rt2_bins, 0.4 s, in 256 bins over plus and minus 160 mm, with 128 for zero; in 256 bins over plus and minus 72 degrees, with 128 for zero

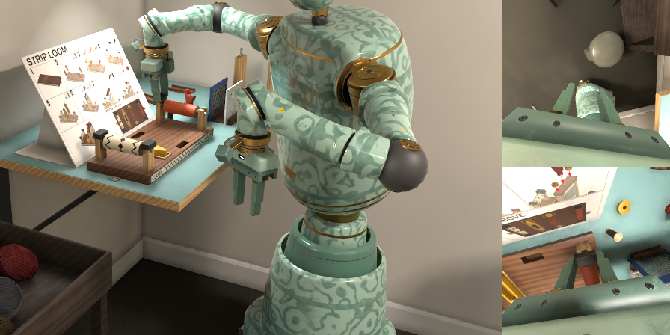R 383 -416 105, -12 -4 -99, -70 -70 11, 37. L 432 325 125, 0 0 -100, 25 -97 1, 43. Base. Camera 957 1424 741, -40 -82 -40, -91 40 7

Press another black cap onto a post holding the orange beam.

0 129 128 124 146 133 128 193 128 128 128 128 128 128 156 128 128 128
